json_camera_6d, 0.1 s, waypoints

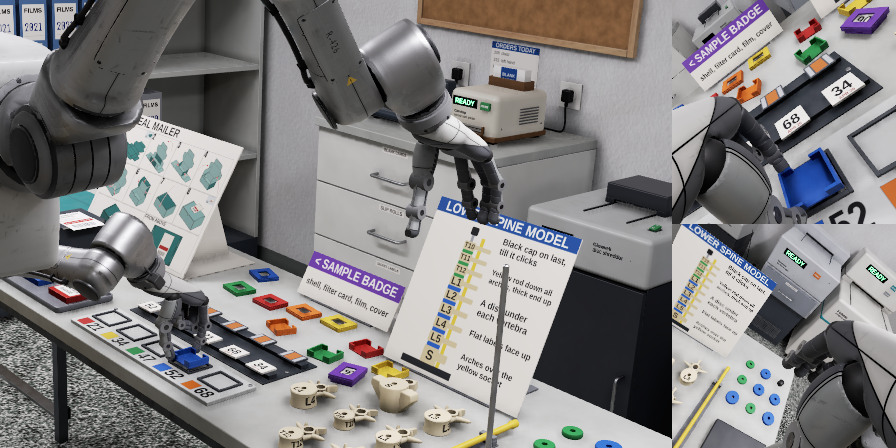R 134 -7 1364, -5 96 29, 77 -15 63, 104, tips 9 -10 133, 25 112 135, 7 113 135, -11 113 131. L -257 211 1854, -4 96 27, -73 16 -67, 21, tips 14 -24 134, 16 -75 135, 7 -48 68, -11 -47 60. Base. Camera 782, 5 -96 -29
{"right": {"position": [0.134, -0.007, 1.364], "rotation": [-0.641, -0.254, 0.724, 0.766, -0.148, 0.626], "gripper": 0.104, "thumb": [0.009, -0.010, 0.133], "index": [0.025, 0.112, 0.135], "middle": [0.007, 0.113, 0.135], "ring": [-0.011, 0.113, 0.131]}, "left": {"position": [-0.257, 0.211, 1.854], "rotation": [0.685, 0.228, -0.692, -0.728, 0.157, -0.668], "gripper": 0.021, "thumb": [0.014, -0.024, 0.134], "index": [0.016, -0.075, 0.135], "middle": [0.007, -0.048, 0.068], "ring": [-0.011, -0.047, 0.060]}, "base": [0.000, 0.000, 0.000]}

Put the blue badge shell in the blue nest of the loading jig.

{"right": {"position": [0.135, -0.007, 1.365], "rotation": [-0.641, -0.253, 0.724, 0.766, -0.149, 0.626], "gripper": 0.104, "thumb": [0.009, -0.010, 0.133], "index": [0.025, 0.112, 0.135], "middle": [0.007, 0.113, 0.135], "ring": [-0.011, 0.113, 0.131]}, "left": {"position": [-0.257, 0.216, 1.855], "rotation": [0.682, 0.231, -0.694, -0.730, 0.157, -0.665], "gripper": 0.006, "thumb": [0.015, -0.039, 0.131], "index": [0.018, -0.062, 0.132], "middle": [0.007, -0.047, 0.069], "ring": [-0.011, -0.047, 0.060]}, "base": [0.000, 0.000, 0.000]}
